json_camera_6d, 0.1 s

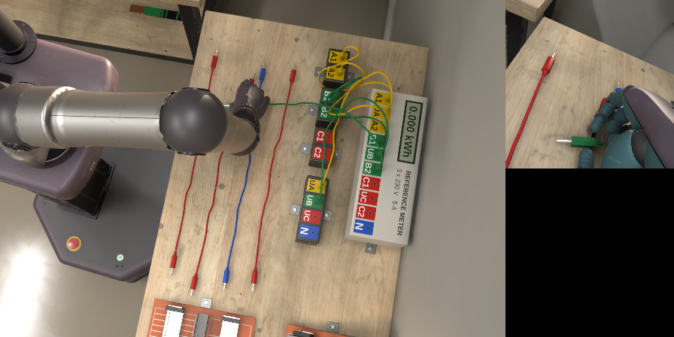R -34 -147 1490, -17 12 98, 37 -91 18, 10, tips 18 29 106, 17 65 108, 7 43 73, -10 39 62, -22 39 56. Base. Camera 1435, -2 -20 -98
{"arm": {"position": [-0.034, -0.147, 1.490], "rotation": [-0.912, -0.393, -0.115, 0.371, -0.912, 0.177], "gripper": 0.010, "thumb": [0.018, 0.029, 0.106], "index": [0.017, 0.065, 0.108], "middle": [0.007, 0.043, 0.073], "ring": [-0.010, 0.039, 0.062], "little": [-0.022, 0.039, 0.056]}, "base": [0.000, 0.000, 0.000]}

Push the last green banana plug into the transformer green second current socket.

{"arm": {"position": [-0.032, -0.150, 1.475], "rotation": [-0.927, -0.375, 0.000, 0.370, -0.914, 0.168], "gripper": 0.010, "thumb": [0.017, 0.029, 0.107], "index": [0.017, 0.065, 0.108], "middle": [0.007, 0.043, 0.074], "ring": [-0.010, 0.039, 0.064], "little": [-0.022, 0.040, 0.058]}, "base": [0.000, 0.000, 0.000]}
